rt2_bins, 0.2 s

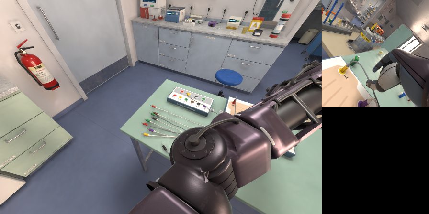R -238 -695 969, -34 -12 -93, -85 -38 36, 12, tips 13 22 104, 13 57 106, 5 37 62, -9 34 55, -18 33 49. Base. Head -56 48. Camera 92 -70 1412, 37 -56 -74, -83 -55 0

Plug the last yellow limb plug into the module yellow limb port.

0 125 127 114 125 123 123 217 128 128 128 128 128 128 128 128 128 128 128 128 128 128 128 128 128 128 128 128
